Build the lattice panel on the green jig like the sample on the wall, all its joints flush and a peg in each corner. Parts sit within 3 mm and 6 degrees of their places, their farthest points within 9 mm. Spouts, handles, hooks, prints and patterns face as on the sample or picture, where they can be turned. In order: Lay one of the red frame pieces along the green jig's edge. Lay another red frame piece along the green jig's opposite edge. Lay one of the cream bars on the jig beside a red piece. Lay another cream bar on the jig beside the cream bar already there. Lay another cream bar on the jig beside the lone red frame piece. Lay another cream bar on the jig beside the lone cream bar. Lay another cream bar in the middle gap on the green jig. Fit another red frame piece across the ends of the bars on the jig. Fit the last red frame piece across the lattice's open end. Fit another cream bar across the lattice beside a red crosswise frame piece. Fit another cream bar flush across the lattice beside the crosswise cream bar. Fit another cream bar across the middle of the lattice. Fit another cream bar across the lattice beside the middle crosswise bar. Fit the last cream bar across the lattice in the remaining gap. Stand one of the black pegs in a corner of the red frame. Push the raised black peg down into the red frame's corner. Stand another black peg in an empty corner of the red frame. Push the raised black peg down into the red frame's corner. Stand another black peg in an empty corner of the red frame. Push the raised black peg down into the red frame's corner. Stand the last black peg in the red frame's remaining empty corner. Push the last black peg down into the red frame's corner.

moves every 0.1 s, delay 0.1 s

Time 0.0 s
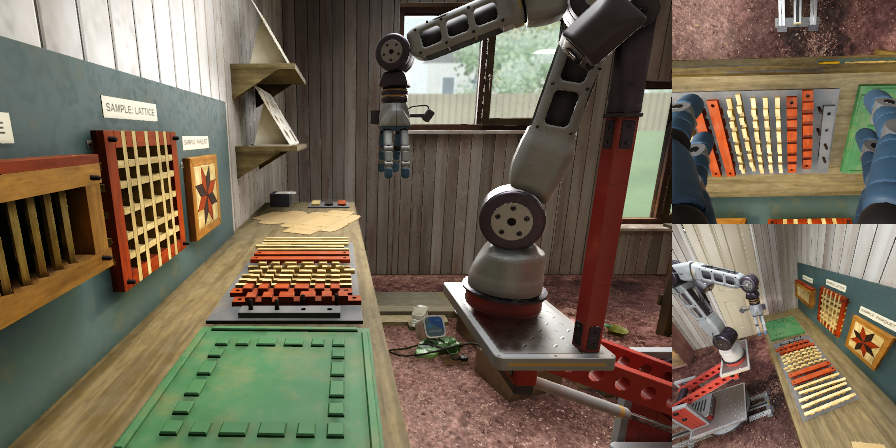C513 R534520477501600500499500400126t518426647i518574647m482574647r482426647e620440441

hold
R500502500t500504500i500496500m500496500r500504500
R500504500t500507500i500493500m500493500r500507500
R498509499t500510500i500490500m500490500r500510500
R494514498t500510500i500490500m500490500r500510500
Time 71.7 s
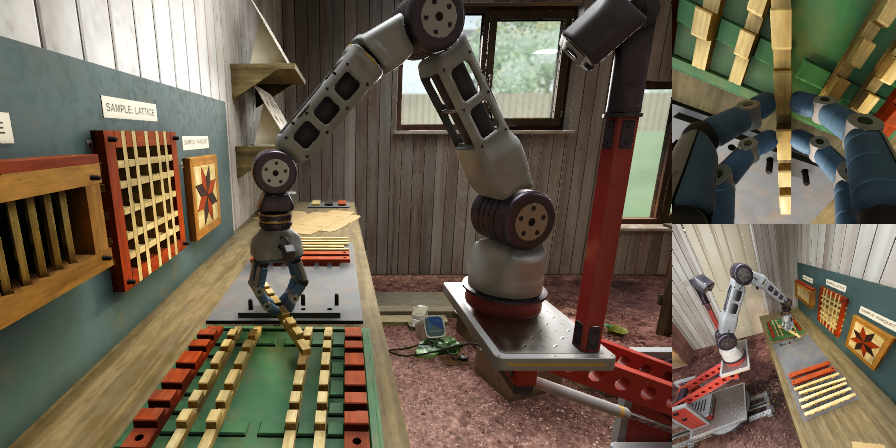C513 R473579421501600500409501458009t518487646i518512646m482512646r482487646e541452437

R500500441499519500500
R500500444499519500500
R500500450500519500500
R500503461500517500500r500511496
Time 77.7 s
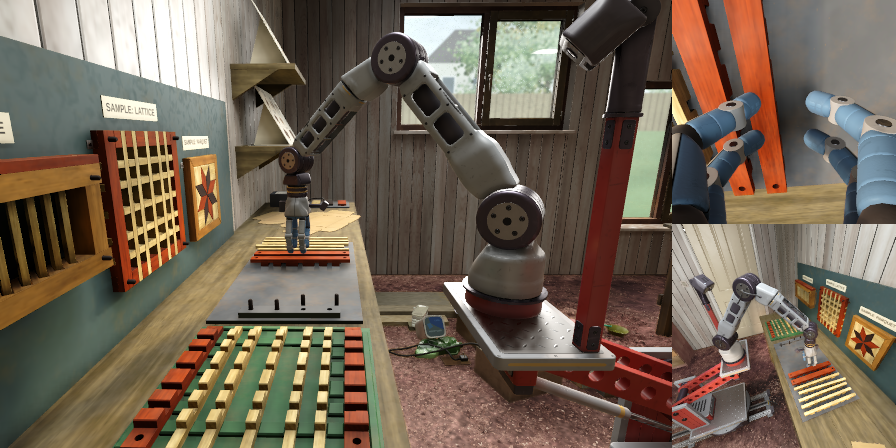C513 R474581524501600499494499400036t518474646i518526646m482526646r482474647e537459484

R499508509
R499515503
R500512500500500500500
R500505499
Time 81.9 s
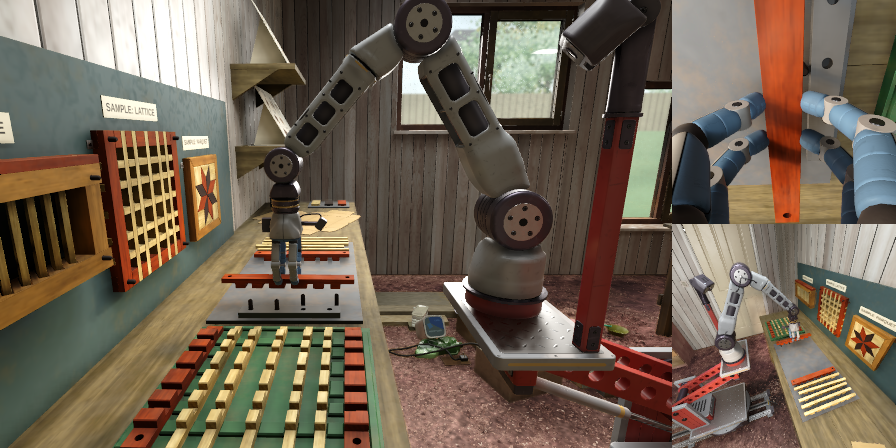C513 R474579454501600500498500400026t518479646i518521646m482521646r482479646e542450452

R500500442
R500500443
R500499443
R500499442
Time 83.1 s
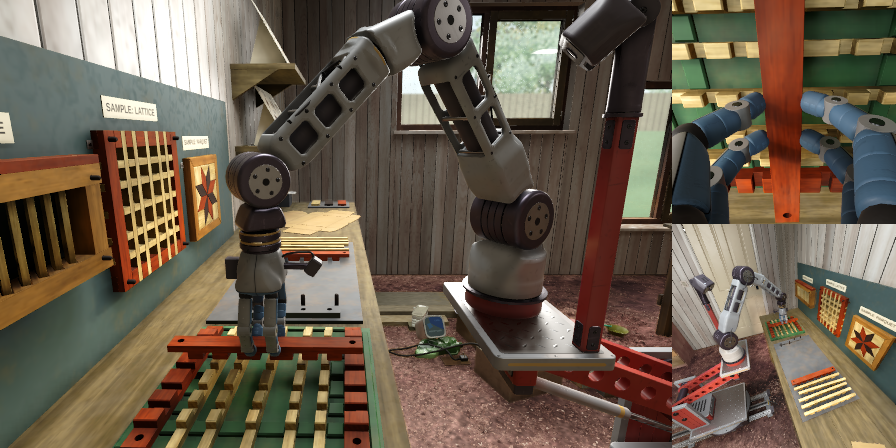C513 R473579384501600501498501400026t518479646i518521646m482521646r482479646e538458420

R500499443
R500500448
R500500456
R500500468
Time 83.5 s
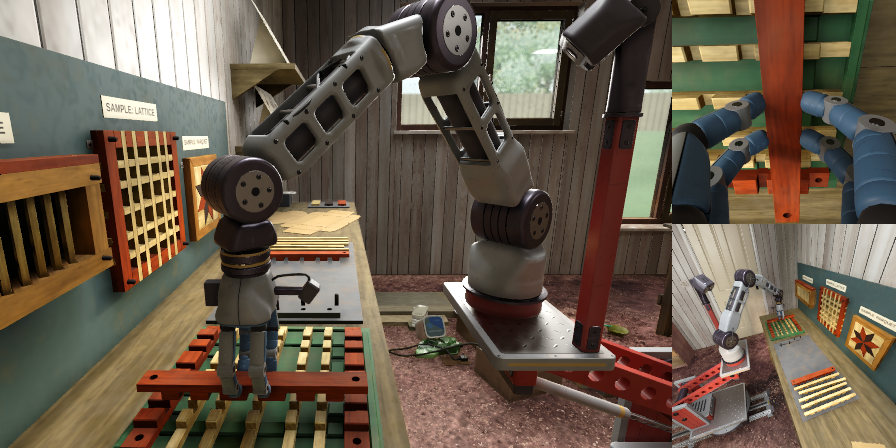C513 R472579361501600501498501400026t518479646i518521646m482521646r482479646e537465408

R500500480499501500500
R500504491
R500508497
R500507500
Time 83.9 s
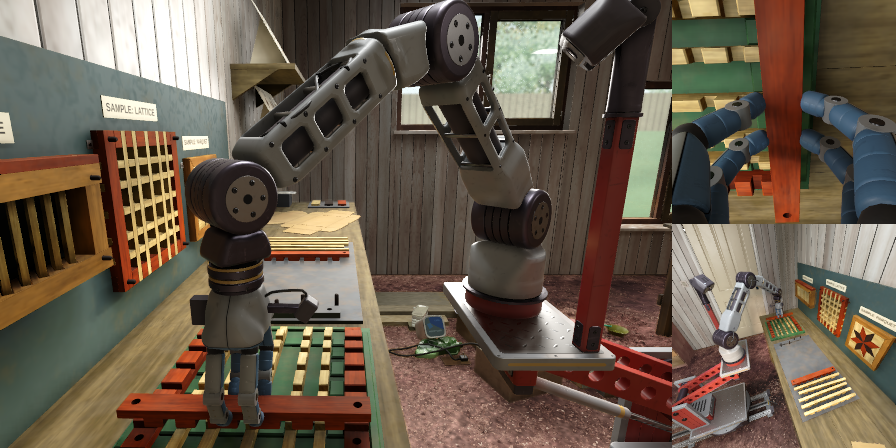C513 R472580352501600500497500400026t518479646i518521646m482521646r482479646e536468403

hold
hold
hold
R500501499t500513495i500482493m500481493r500519493
R500503498t500516494i500478491m500477491r500524491
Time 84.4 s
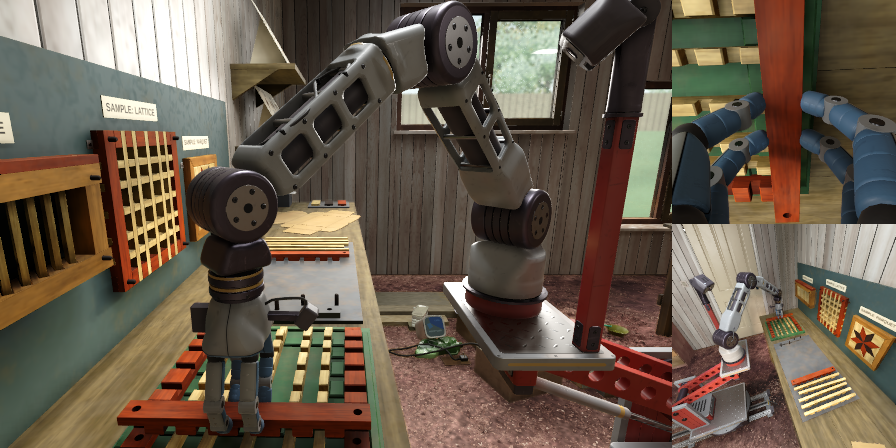C513 R472581352501600500497500400026t518479646i518521646m482521646r482479646e535469402

R500505498i500477491
R500507500m500476490
R500508500
R500509500
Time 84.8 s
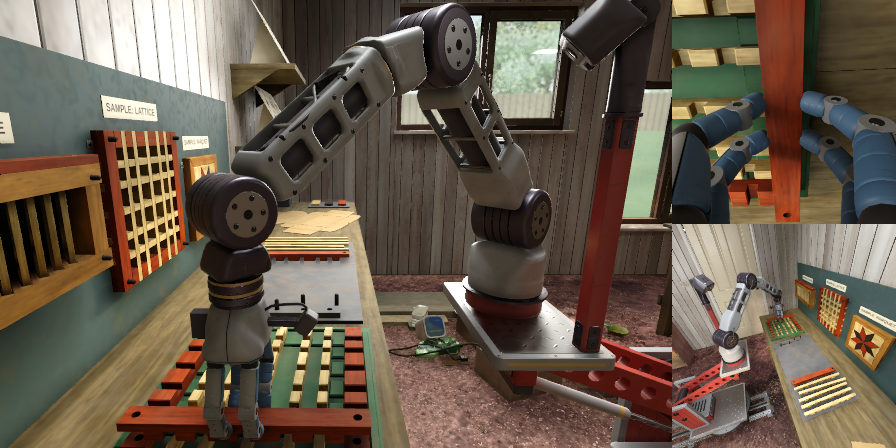C513 R472583351501600500497500400025t518479646i518520646m482521646r482480646e535470401

R501509500
R501510500
R500510500
R500510500
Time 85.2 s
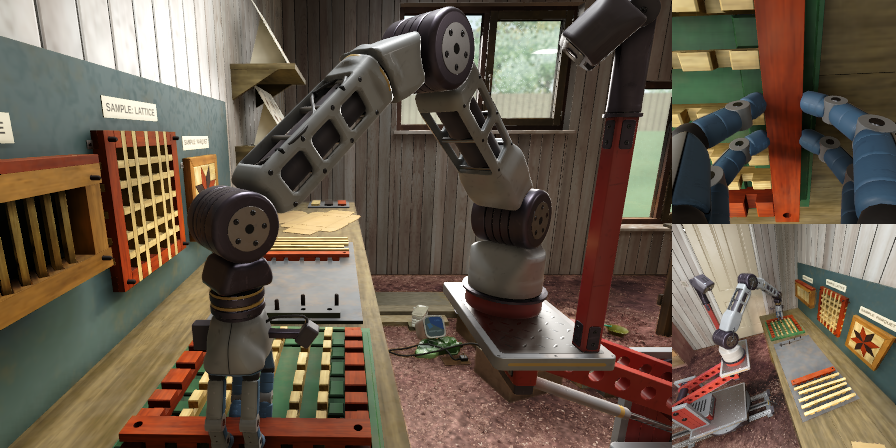C513 R473587351501600500497500400025t518479646i518520646m482521646r482480646e534471400

R500509500
R500511501
R500511501
Rm500477491r500524490
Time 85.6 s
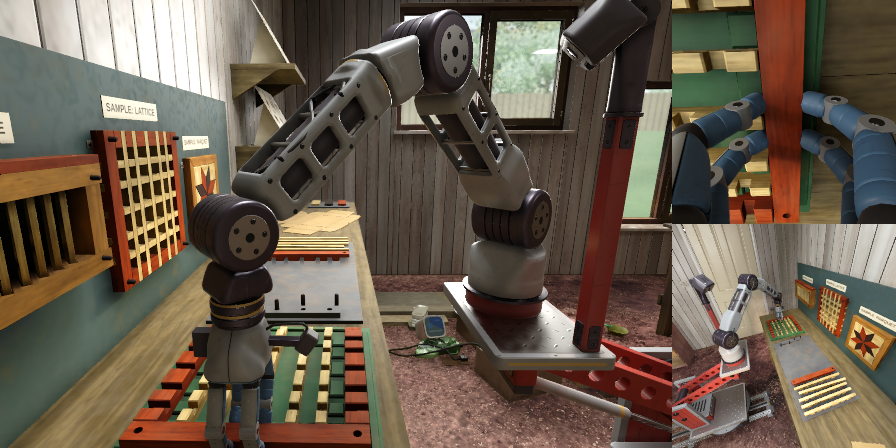C513 R472589351500600500497500400025t519480646i518520645m482520646r482480646e533472400

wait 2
R501508501t500508497i500488496m500488496r500513496
R501505501t500499500i500499500m500499500r500500501
R501503501i500501500m500501500
R500501501r500499500
R500499500t500499500
R500498500i500501500m500500499r500499499
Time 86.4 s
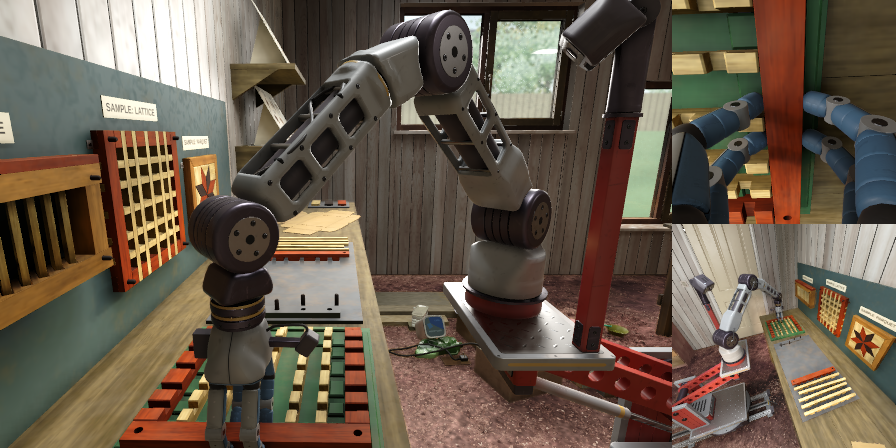C513 R473589351501600500497500400029t519478646i518523646m482523646r482478647e533472400

Rt500498500m500501500r500499500
R500497500i500501500r500499500
R500491500t500500499
R500484501t500501500r500499500
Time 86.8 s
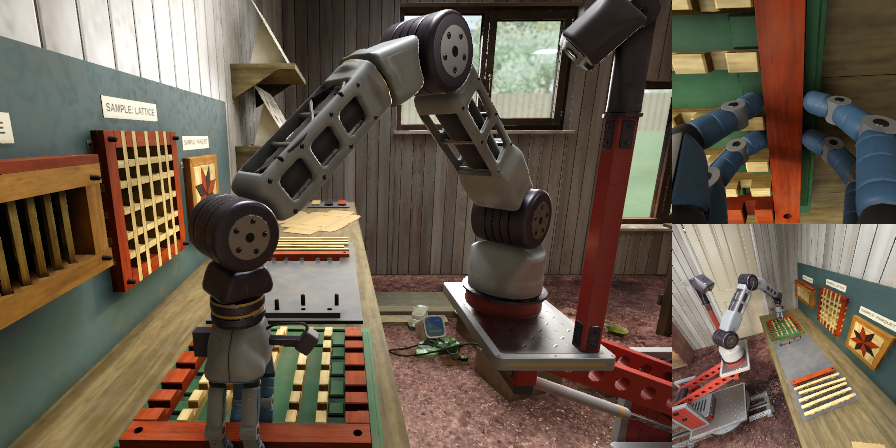C513 R473589351501600500497500400032t519476646i518524646m482524646r482477646e533472400

R500481506t500499500i500501500m500501500r500498500
R500482513t500498501i500502500m500502500
R500488526i500502501
R500495538
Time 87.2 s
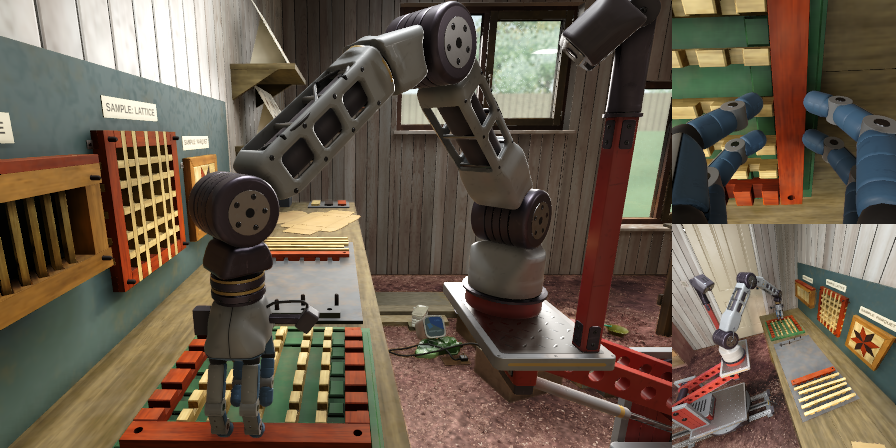C513 R473582353501600500497500400033t519475646i518524646m482525646r482475646e535468403

R499500549r500499500
R499500555
R499500558
R500500559
